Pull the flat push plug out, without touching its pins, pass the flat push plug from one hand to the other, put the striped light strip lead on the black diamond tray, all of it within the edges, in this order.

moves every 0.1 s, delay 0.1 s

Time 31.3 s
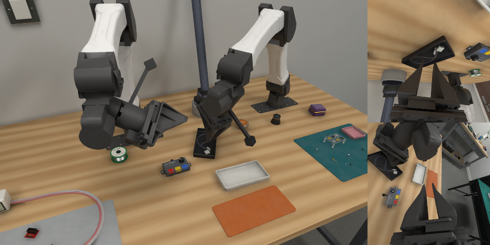C535 R503584377585551510544438435017 L524619415463589528419484444028

L528458528
L524471524
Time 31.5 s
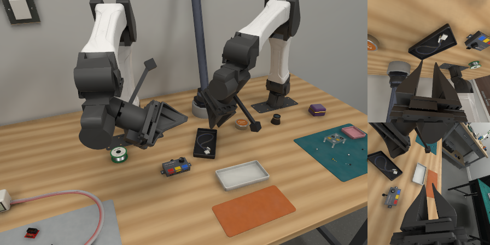C535 R503584377585551510544438435017 L528611419462589527419483444028

L517481515
L510490507
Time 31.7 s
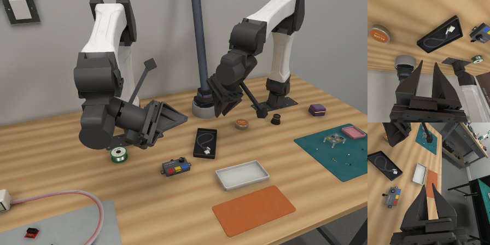C535 R503584377585551510544438435017 L530607422463589528419483444028

hold
L504496501
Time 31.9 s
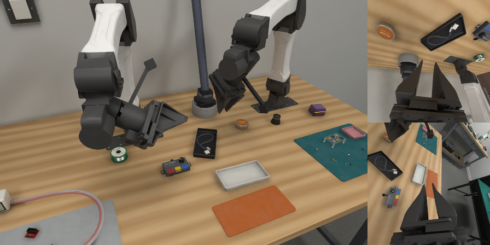C535 R503584377585551510544438435017 L531607423463589529418484444028

hold
hold
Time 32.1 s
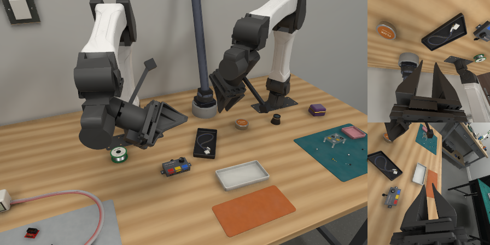C535 R503584377585551510544438435017 L531607423464589529418484444028

hold
hold
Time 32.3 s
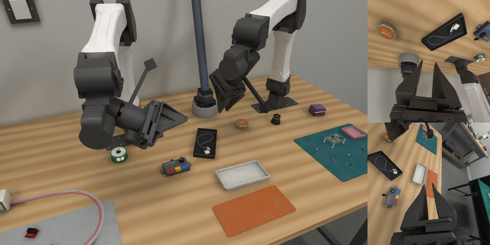C535 R503584377585551510544438435017 L531607423463589529418484444028

hold
hold
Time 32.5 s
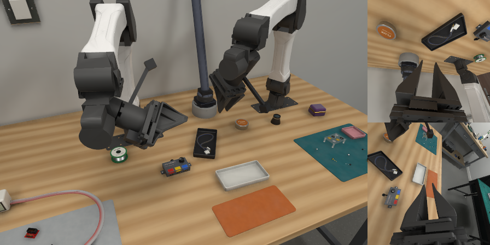C535 R503584377585551510544438435017 L531607423463589529418484444028

hold
hold
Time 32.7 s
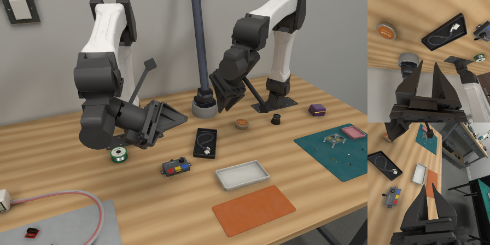C535 R503584377585551510544438435017 L531607423463589529418484444028

done
